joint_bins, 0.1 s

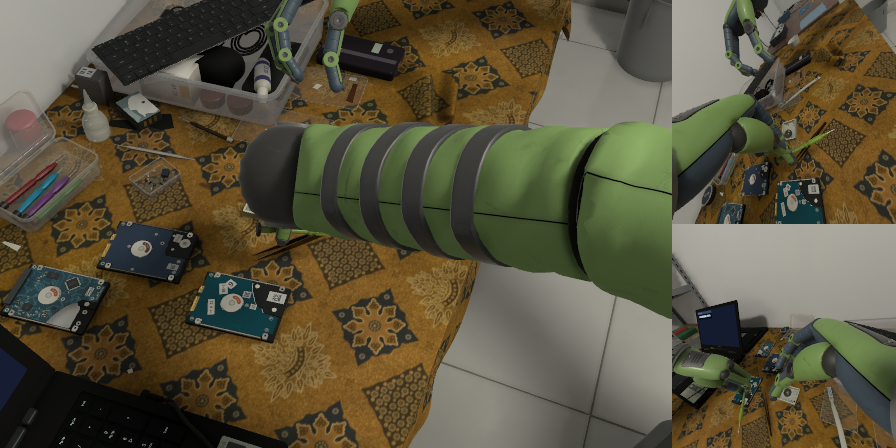R joints 33 58 57 74 -17 32 1, 796 -103 912, -10 76 -64, 97 21 10, 30, tips 15 19 147, 23 64 144, 6 64 144. L joints -16 49 -11 76 35 34 -86, 776 45 823, 17 -1 -99, -42 90 -8, 0, tips 16 -35 146, 15 -52 144, 6 -35 78. Torso joints 312. Camera 531 489 1453, 24 -58 -78, -92 -38 0

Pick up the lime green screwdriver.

128 128 128 128 128 128 128 64 128 128 128 128 128 128 128 128 128 142 124 147 136 132 118 101 0 128 128 128 128 128 128 128 128 128 128
